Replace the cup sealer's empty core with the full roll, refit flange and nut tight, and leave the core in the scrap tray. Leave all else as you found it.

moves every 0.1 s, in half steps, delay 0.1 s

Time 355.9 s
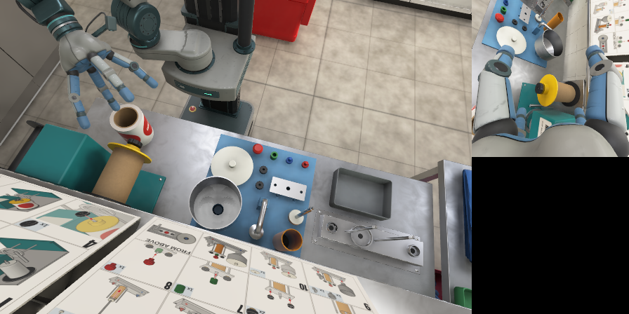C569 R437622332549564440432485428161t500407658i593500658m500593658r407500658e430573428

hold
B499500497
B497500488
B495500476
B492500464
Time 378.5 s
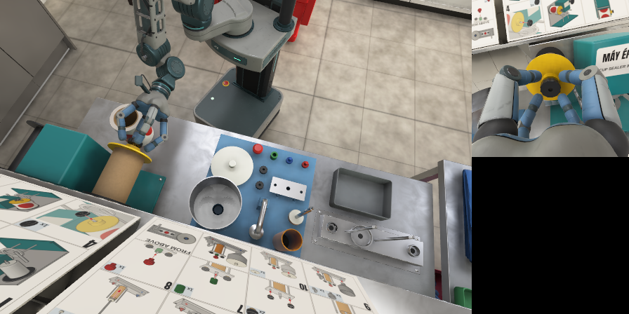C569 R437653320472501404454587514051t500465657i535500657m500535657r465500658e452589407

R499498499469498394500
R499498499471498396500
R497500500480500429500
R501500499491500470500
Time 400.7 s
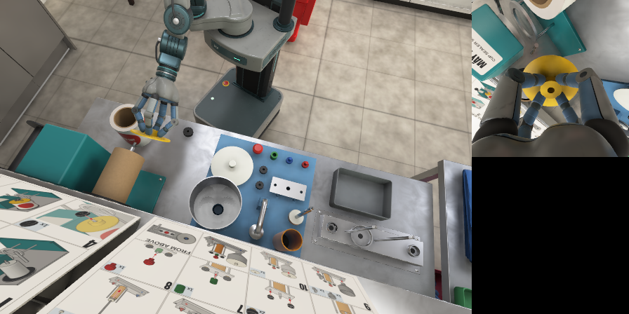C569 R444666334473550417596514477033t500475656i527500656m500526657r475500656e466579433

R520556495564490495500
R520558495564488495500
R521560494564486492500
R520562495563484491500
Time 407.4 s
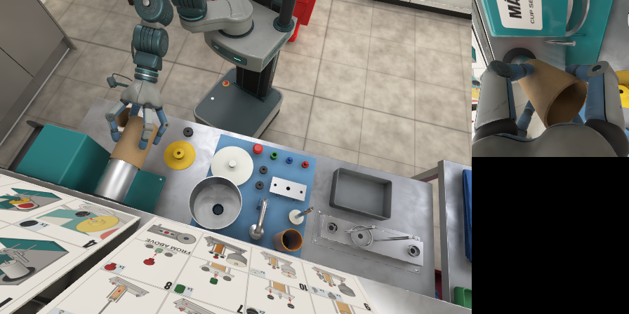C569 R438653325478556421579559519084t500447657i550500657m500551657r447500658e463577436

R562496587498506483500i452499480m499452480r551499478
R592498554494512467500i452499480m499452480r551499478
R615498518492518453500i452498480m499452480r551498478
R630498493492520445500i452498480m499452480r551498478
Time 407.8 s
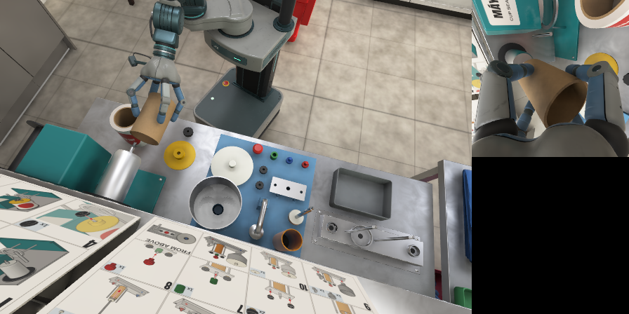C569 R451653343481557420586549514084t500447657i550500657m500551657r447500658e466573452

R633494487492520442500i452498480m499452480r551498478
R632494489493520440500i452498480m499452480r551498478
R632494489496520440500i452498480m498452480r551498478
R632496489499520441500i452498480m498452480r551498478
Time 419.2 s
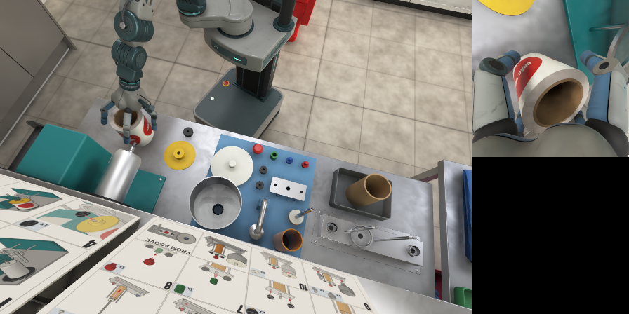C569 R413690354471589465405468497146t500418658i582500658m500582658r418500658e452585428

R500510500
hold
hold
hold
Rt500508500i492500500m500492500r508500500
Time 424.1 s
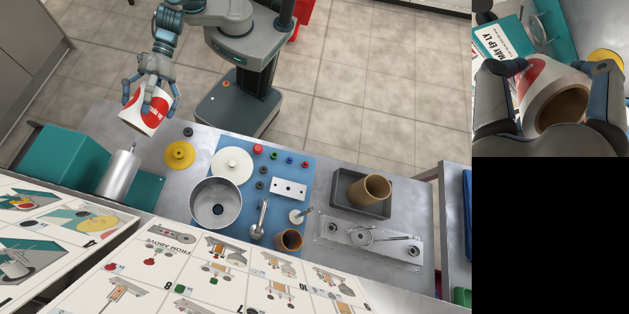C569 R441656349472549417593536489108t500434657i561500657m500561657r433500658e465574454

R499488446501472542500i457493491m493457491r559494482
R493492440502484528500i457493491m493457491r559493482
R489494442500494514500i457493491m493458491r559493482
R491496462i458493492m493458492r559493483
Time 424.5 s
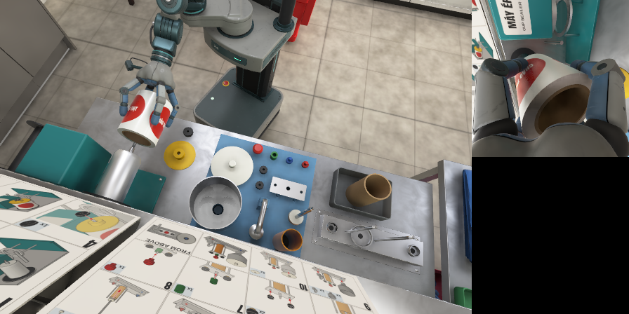C569 R442654339475542413577563508108t500434657i561500657m500561657r433500658e465576446

R495496486499500499500i458492492m493458492r559493483
Ri458492492m493458492r559493483
R500496503i458492492m493458492r559493482
Ri458492492m493458492r559493482
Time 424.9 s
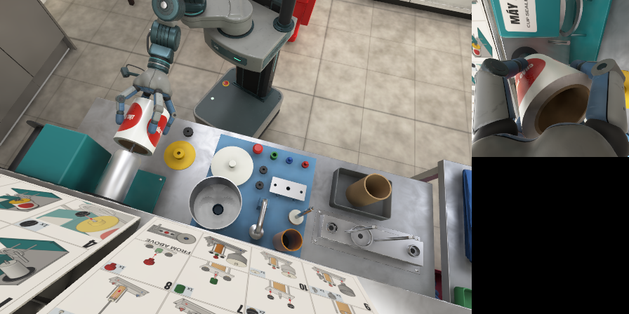C569 R440654334475542413576564509109t500434657i561500657m500561657r433500658e464577442

R500498497i458492492m492459492r559493482
R496496487499500501500i459492492m492459492r559492482
R494498476500498503500i459492492m492459492r559492482e495514486
R492498471i459492492m492459492r559492482
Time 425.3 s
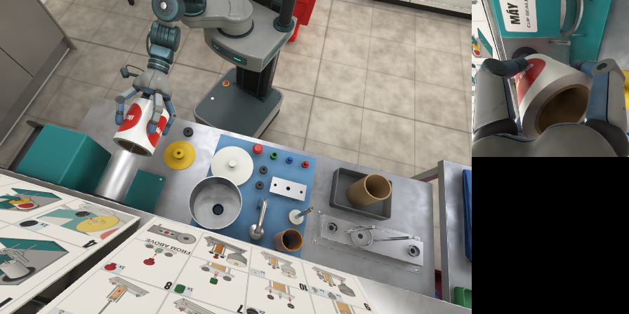C569 R440654333475542413576564509109t500434657i561500657m500561657r433500658e464577441

R492496477i459491492m492459492r559492482
R494496476i459491492m492459492r559492482
R494496470i459491492m492460492r559492482
R487496460i460491492m492460492r559492482
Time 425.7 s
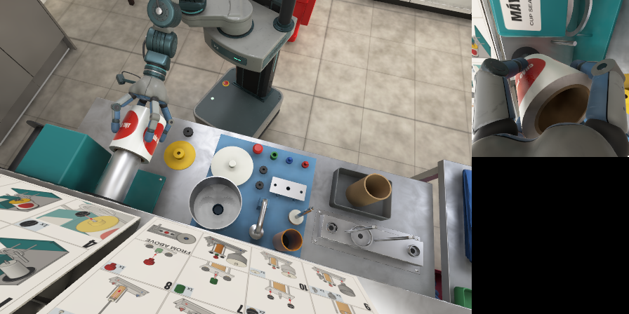C569 R439654326475542413576565510109t500434657i561500657m500561657r433500658e463579437

R486496447i460491493m491460493r559492482
R484498436i460491493m491460493r559492482
R482496432i460491493m491460493r559491482
R481496430i460490493m491460493r559491482
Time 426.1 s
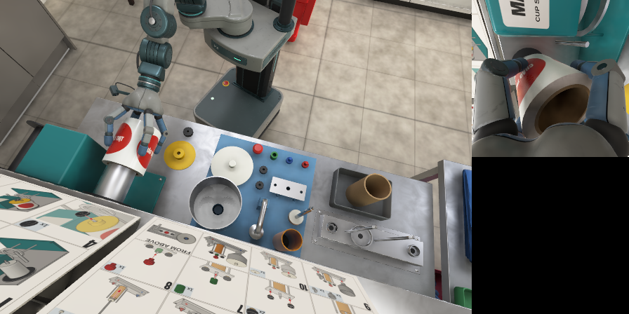C569 R435654315475542413576565510109t500434657i561500657m500561657r433500658e461583428

R482496434i460490493m491461493r559491482
R483496444i460490493m491461493r559491482
R489496456i461490493m491461493r559491482
R491496467i461490493m490461493r559491482
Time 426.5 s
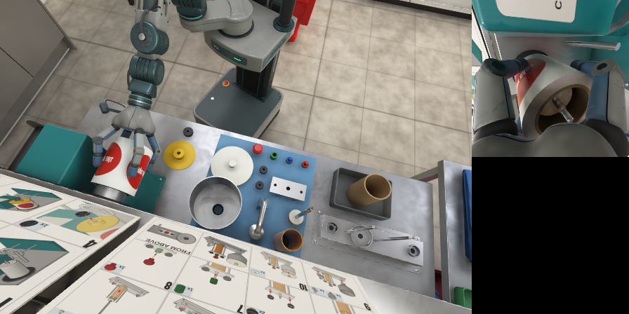C569 R431654302475542413576565510109t500434657i561500657m500561657r433500658e459587418

R494496479t499538493i461490493m490461493r559491482
R498496489t499539493i461490493m490461493r559491482
Rt499537493i461489493m490462493r558490482
Rt499537493i461489493m490462493r558490482
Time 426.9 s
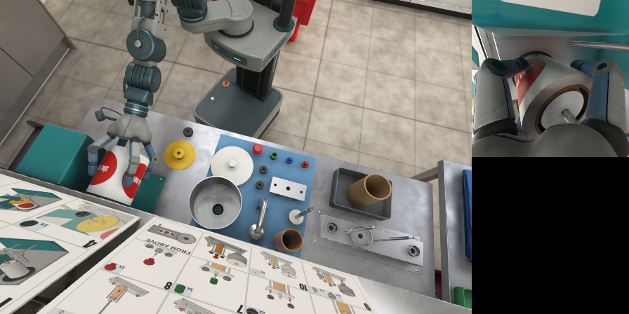C569 R430654297475542413576565510109t500434657i561500657m500562657r433500658e459589414

Rt499538493i462489493m490462493r557490482
R500498500t499537493i462489493m490462493r557490483
Rt499537494i462489494m490462494r556490484
Rt499537493i462489494m489463494r557490483
Rt499538493i462489494m489463494r557490483
Rt499538493i462489494m489463494r557490483
R500498500t499537493i463488494m489463494r557489483
Rt499537494i463488494m489463494r557489483
Rt499537493i463488494m489463494r557489483
Rt499538493i463488494m489464494r557489483
R500500500500500500500t499523498i477493498m494477498r537493494
Rt500504500i496499500m499496500r506499500
Rt500498500i502500500m500502500r498500500
Rt500496500i503500500m500503500r497500500
Rt500493500i510500500m500510500r493500500
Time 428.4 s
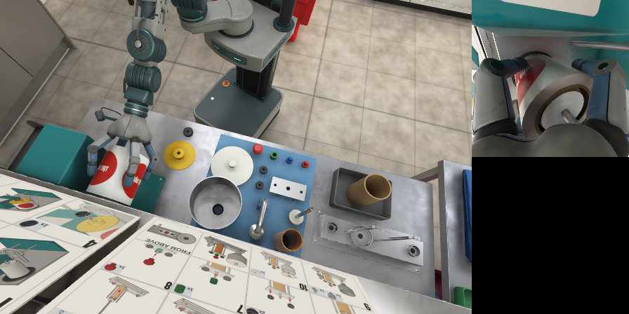C569 R430654297475542413576565509114t500432657i564500656m500564656r431500658e459589414

Rt500485500i518500500m500518500r484500500
Rt500490500i519500500m500518500r488500500
Rt500496500i509500500m500509500r496500499
Ri500500501m500501500
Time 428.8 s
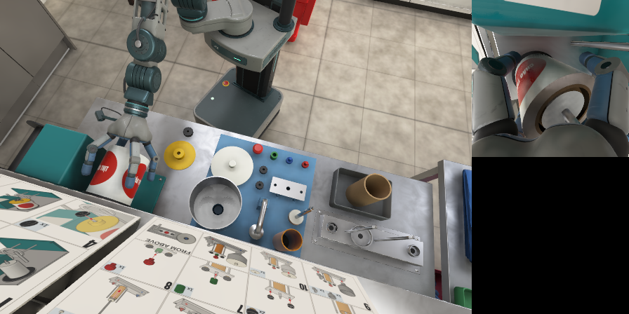C569 R430654297475542413576565509143t500419657i582500657m500581657r418500658e459589414

Rm500497501r502500500
R501500504
R505500517i499500500
R509498536
R514500556
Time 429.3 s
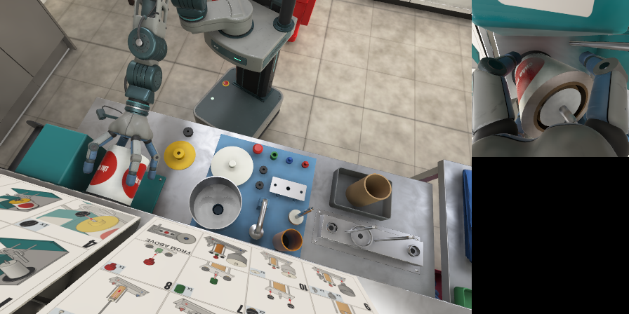C569 R431654298475542413576565509140t500420657i580500658m500580658r420500658e459589415

R520500571
R523500580
R523500586501500499500
R526506586504500496500
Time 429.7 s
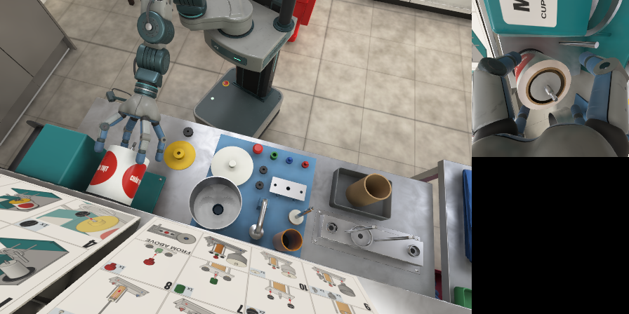C569 R435654314475541412576565509140t500420657i580500657m500579658r420500658e461583425

R529518577513504491500
R532538555529510478500
R532554531542516469500
R528560515549522465500
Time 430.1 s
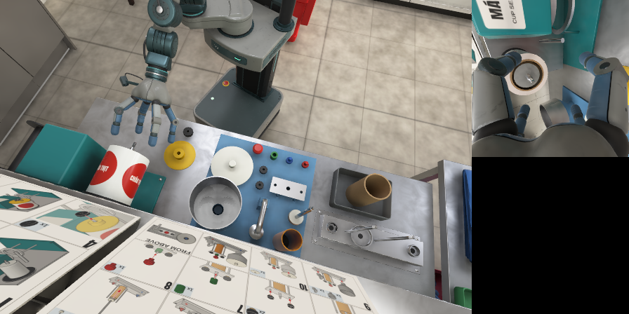C569 R441660329476555420583555513140t500420657i580500657m500579658r420500658e464578436

R527562505549524465500
R527562502549524468500
R527562502550524469500
R524562502550526472500
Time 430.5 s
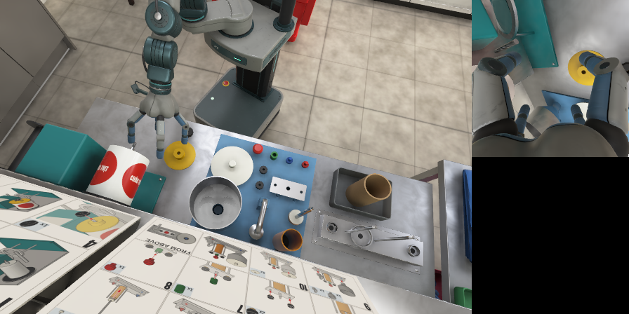C569 R447674331483584448595527512140t500420657i580500657m500579658r421500658e465580427

R524562502550528472500
R524562502550528475500
R521558502546526479500
R518548502537522484500
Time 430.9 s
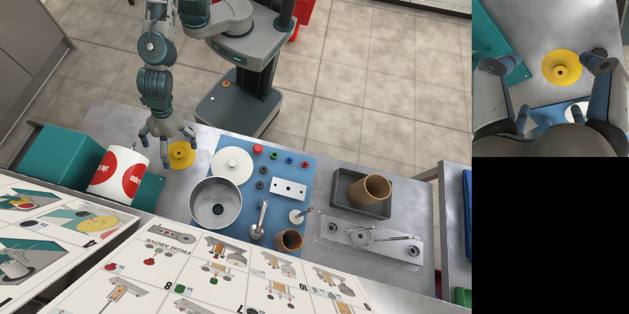C569 R452687332494599484600506498140t500420657i580500657m500579658r421500658e465587408

R511532503526516489500
R506514503
R501504501
hold
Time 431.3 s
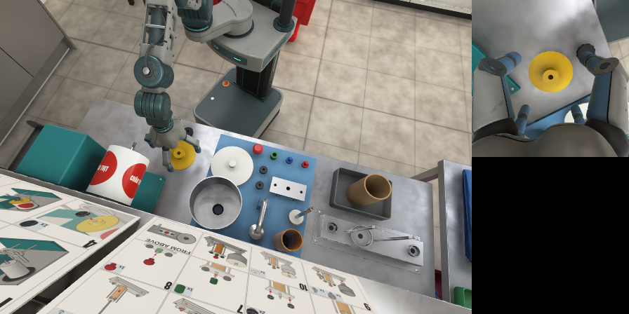C569 R454693333500600500599500489140t500420657i580500657m500579658r421500658e465594397

hold
R500522500501500499500t500504500i496500500m500497500r503500500
R500542500t500513500i488500500m500489500r512500500
R500550497t500513500i488500500m500489500e495526486
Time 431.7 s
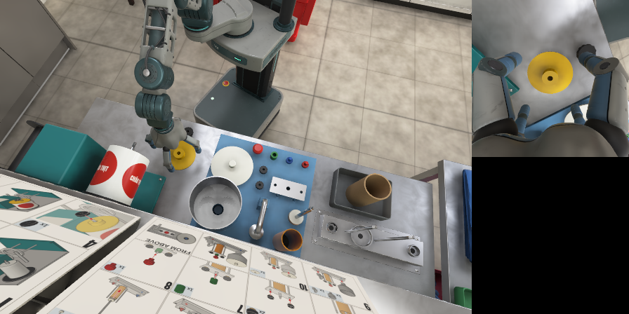C569 R455696333500600500599500489136t500423657i578500657m500578658r422500658e464595396

R500546500t500513500i488500500m500489500r511500500e495526489
R500540500t500513500i488500500m500489500r511500500
R500532500t500512500i488500500m500489500r511500500
R500518500t500512500i488500500m500489500r511500500
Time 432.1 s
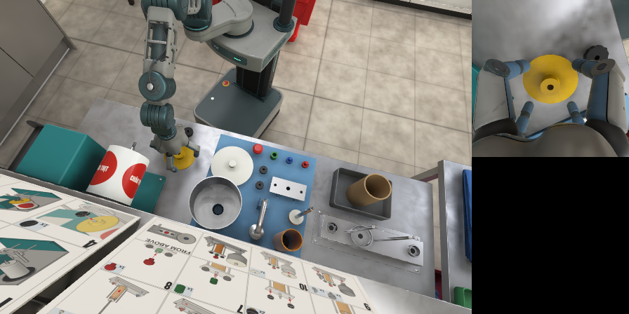C569 R455705333500600501599500489105t500441657i563500658m500564658r436500658e463600393

Rt500512500i488500500m500488500r512500500
Rt500512500i488500500m500488500r512500500
Rt500512500i488500500m500488500r512500500
Rt500505500i488500500m500488500r512500500
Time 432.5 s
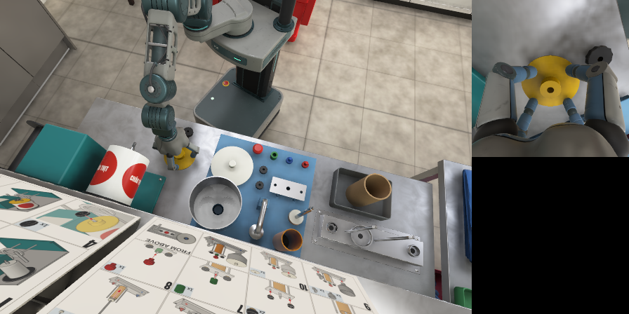C569 R454706333500600500599500489076t500456657i549500658m500550658r450500658e463601392

Rt500505500i495500500m500489500r511500500
Ri495500500m500494500r506500500
Rt500501499i497500499m500498499r502500499
Rt500510497i483500495m500486495r514500495
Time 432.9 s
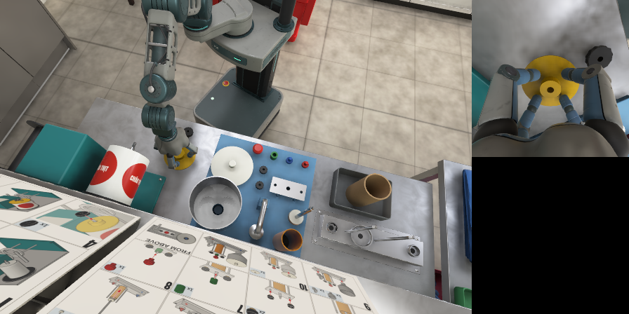C569 R454706333500600500599500489059t500461657i541500658m500540658r461500658e463601392

Rt500510500i490500500m500489500r511500500
Rt500509501i490500501m500490501r510500501
Rt500508502i493500502m500493502r507500502
Rt500507498i489500496m500489496r511500496
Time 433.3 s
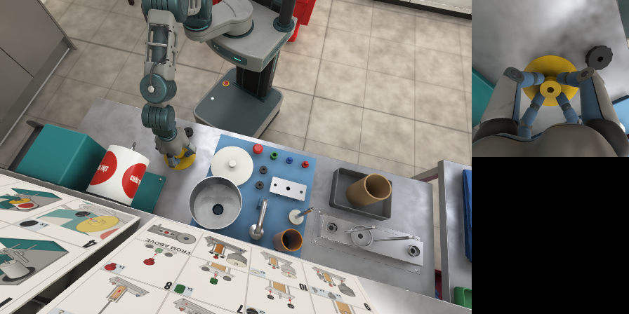C569 R454706333500600500599500489038t500472657i528500657m500529657r472500657e463601392

Rt500517491i473500485m500472485r528500485
Rt500527482i459500470m500458470r541500470
Rt500528483i458500470m500458470r542500470
R500486500t500527484
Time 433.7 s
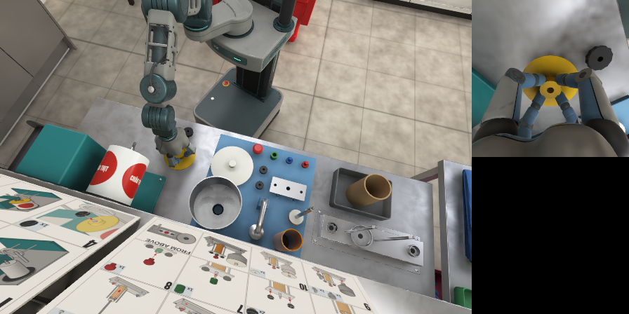C569 R455706333500600500599500489032t500475655i525500656m500526656r475500656e463601392

R500464500499500501500r541500470
R497440503487502504500m500458470
R491422505471504510500
R484418509456506514500
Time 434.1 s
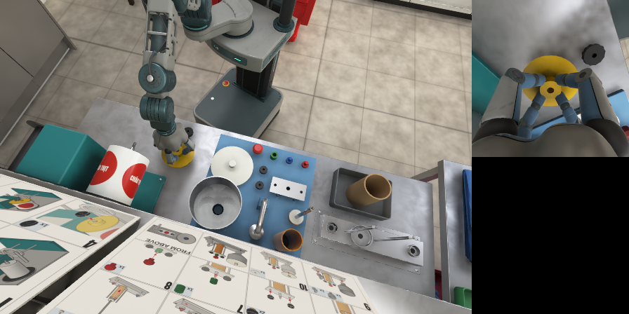C569 R454698333498600494599501488032t500475655i525500656m500526656r475500656e464597396

R483428511447506517500
R483438511444506517500
R481442509443506515500
R481442509442506514500
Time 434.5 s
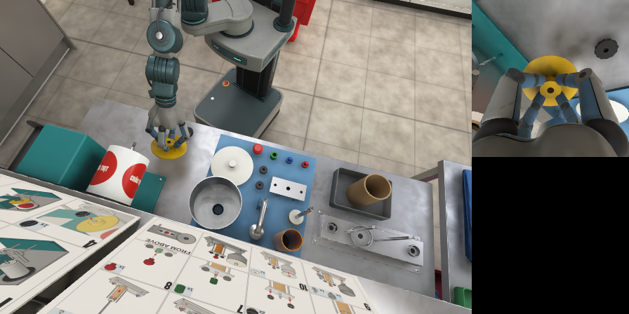C569 R450683334485589457598508482032t500475655i525500656m500526656r475500656e465584417

R481444509442506514500
R481444506440504512500
R483444505442502511500
R480444505440502509500
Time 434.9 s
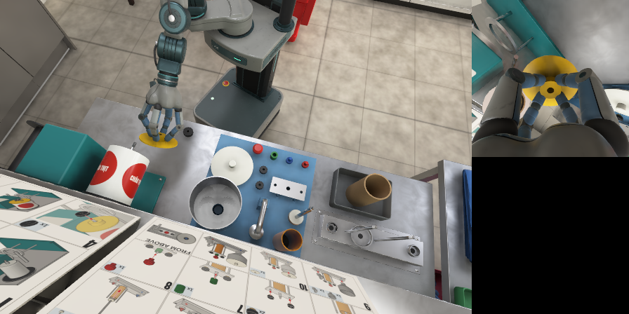C569 R446672335476566429597508475032t500475655i525500656m500526656r475500656e466579432

R480446502439502508500
R479450492440500507500
R478454477443500507500
R480466464450498506500
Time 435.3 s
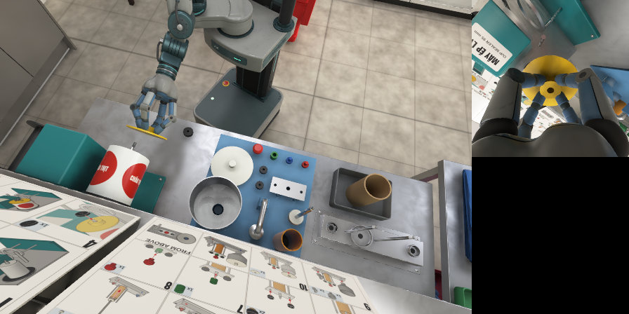C569 R441658334472524407596502472032t500475655i525500656m500526656r475500656e467581432

R484480454460498504500
R487490460474500502500e501558472
hold
hold
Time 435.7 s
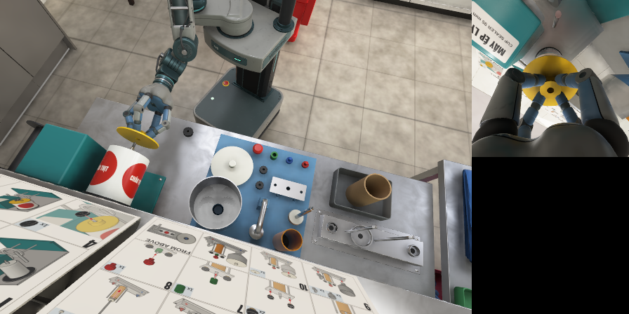C569 R439653326473501404596497473032t500475655i525500656m500526656r475500656e467593422

hold
hold
R497500500499500501500t500526485i459500470m500458469
R499500499
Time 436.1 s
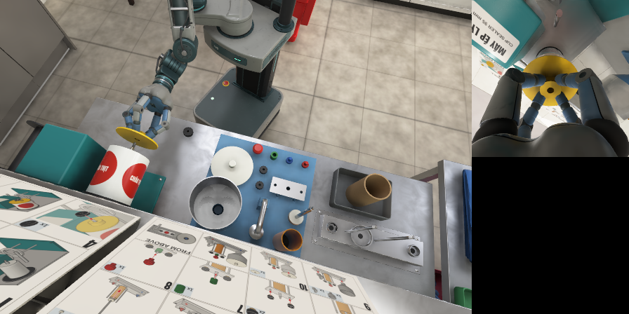C569 R439653326473500404596498473032t500475655i525500656m500526656r475500656e467594422

R496500493
R493500484
R491500481
R494500481
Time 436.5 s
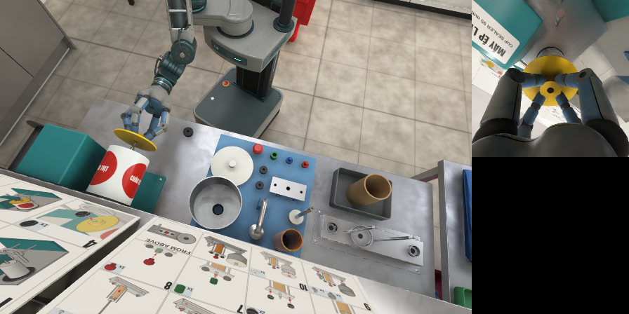C569 R437653324473500404596498473032t500475655i525500656m500526656r475500656e467594421

R495500480
R495500477
R494500473
R491500473
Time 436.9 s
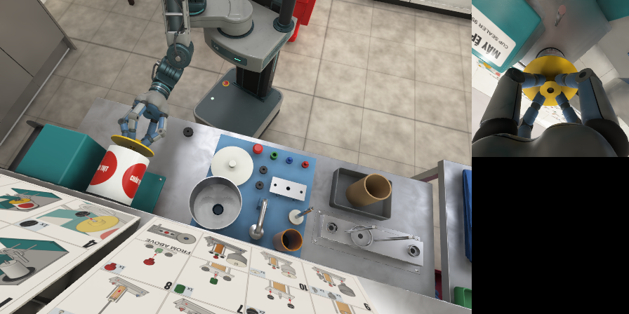C569 R436653320473500404596498473032t500475655i525500656m500526656r475500656e465594417

R492500477
R495500483
hold
R497500497
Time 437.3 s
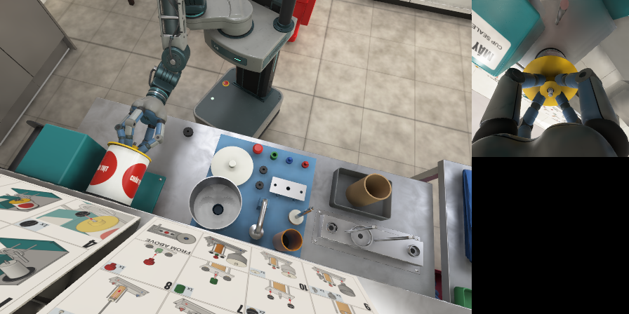C569 R435653315473500404596498473032t500475655i525500656m500526656r475500656e464594414

R499500499
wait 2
Rt500513494i477500488m500476488r523500488
Rt500499500i499500500m500499500r499500500
Rt500498500i502500500m500502500r498500500
Rt500496500i504500500m500504500r496500500
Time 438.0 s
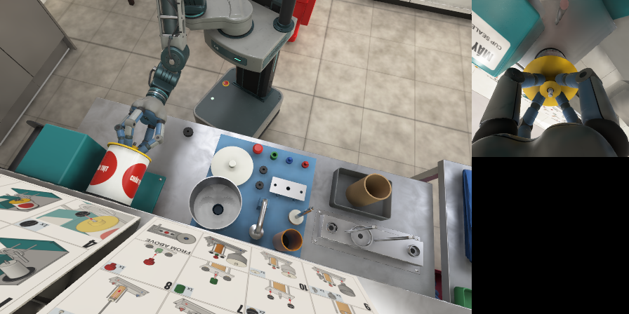C569 R435653315473500404596498473035t500473656i527500657m500527657r473500657e463594414

Rt500492500i509500500m500509500r492500500
Rt500491501i510500500m500510500r490500500
Ri508500501m500511501r490500501
Rt500497501m500508501r495500501
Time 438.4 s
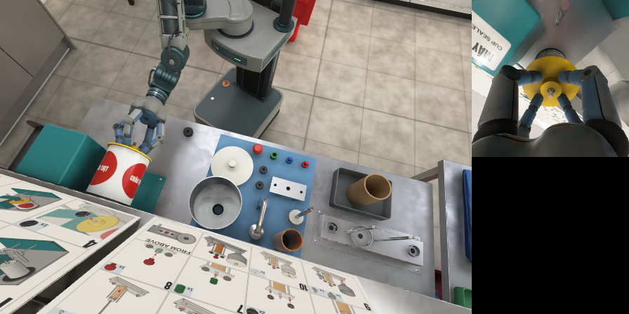C569 R435653315473500404596498473052t500465656i535500657m500535657r465500657e463594414

R501500507t500499501i503500501m500506501
R506500521
R513502543504500499500i501500500m500499500
R521506563510500499500i499500500m500497500r501500500
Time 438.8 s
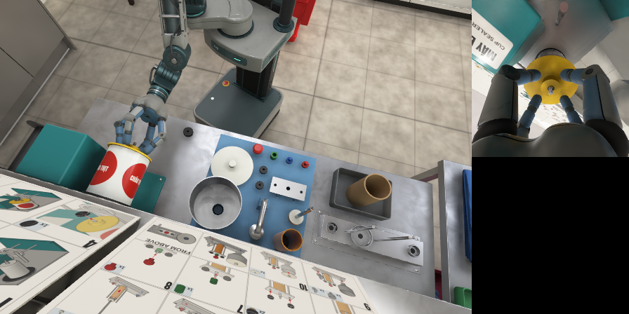C569 R435654317473500404596498473060t500463657i538500657m500541658r461500658e464594415

R526518569523502498500i499500500m500496500
R531534565543504496500
R534546553558504495500
R535554544564500492500
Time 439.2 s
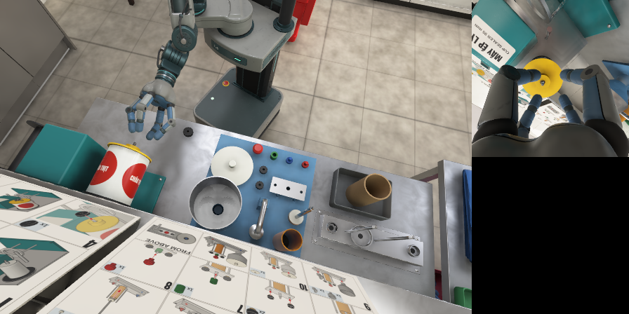C569 R441659332471522407596502471056t500463657i538500657m500538658r462500657e467586425

R536554538567498489500
R536554538567498489500
R534552536568496488500
R533552535567496487500
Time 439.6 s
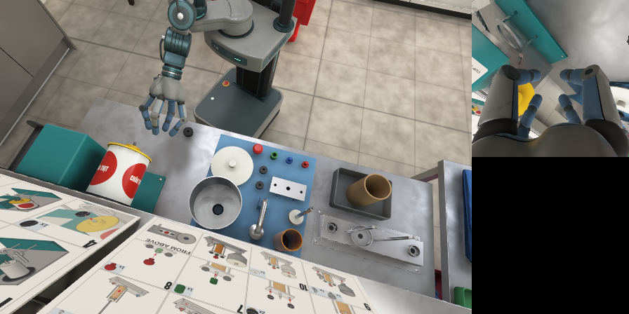C569 R448671341475563426596508474056t500463657i537500657m500538658r462500657e468577436

R533552535566494485500
R534554534564494484500
R531554534564494481500
R530556532563494479500
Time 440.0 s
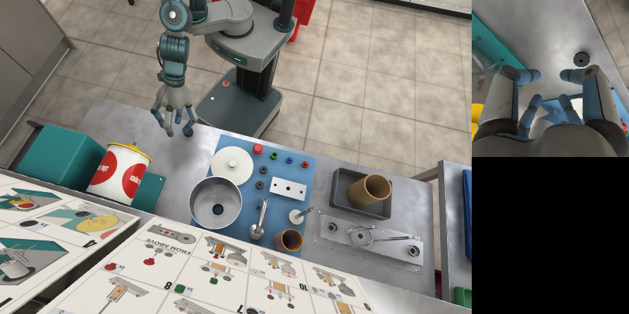C569 R455683349486591462598508481056t500463657i537500657m500538658r462500657e467578431

R527550529556492481500
R522540523544494483500
R512526516529496490500
R504512507514498495500
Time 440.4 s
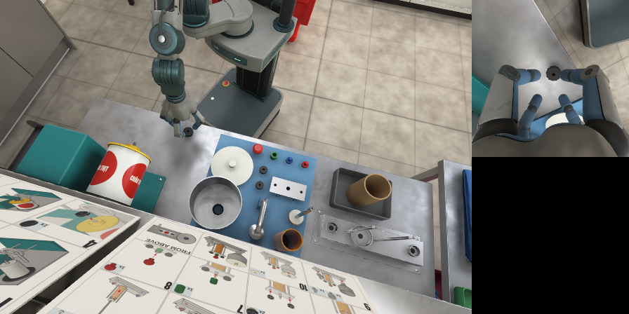C569 R461693356499600497599501487056t500463657i537500657m500538658r462500657e466583416

hold
R500500500
hold
R500504500
R500522500
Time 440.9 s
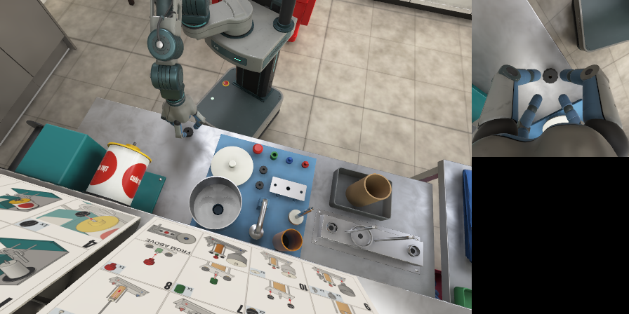C569 R461694356500600500599500488056t500463657i537500657m500538658r462500657e466584413

R499540501
R499550501
R499548501
R500540500e495522483
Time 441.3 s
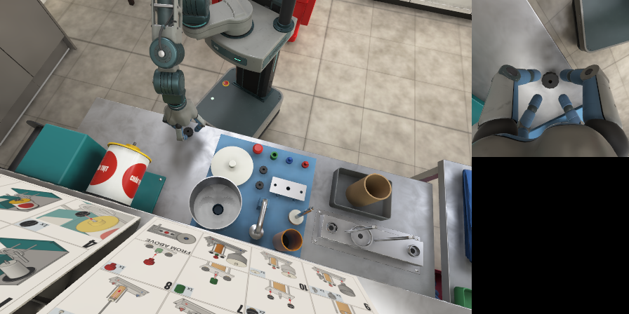C569 R461701356500600501599500488056t500463657i537500657m500538658r462500657e466587409

R500530500
R500518500
hold
hold
